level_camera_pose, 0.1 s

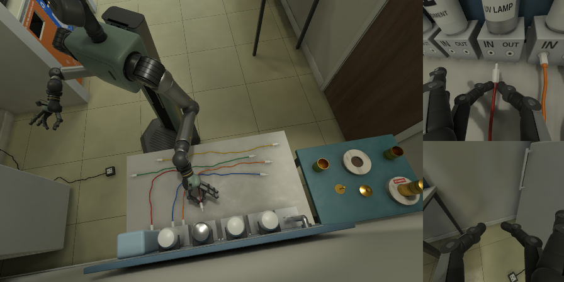R -963 1015 545, -9 35 -93, -100 1 10, 26, tips 0 -23 145, 23 102 129, 0 21 147, -23 103 129. L -111 1075 145, 35 62 -70, -94 20 -29, 3, tips 0 15 145, 23 -87 141, 0 -6 146, -23 -88 140. Base. Camera 1138, -5 92 40, 100 5 0
R259754386491535407400501510026t500500500i500500500m500500500r500500500 L472769286535562430406520471003t500500500i500500500m500500500r500500500 B500500500

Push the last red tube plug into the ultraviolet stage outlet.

R259754386491535407400501510027 L469771282528562427404523483000t500495498i500495496m500507497r500496497
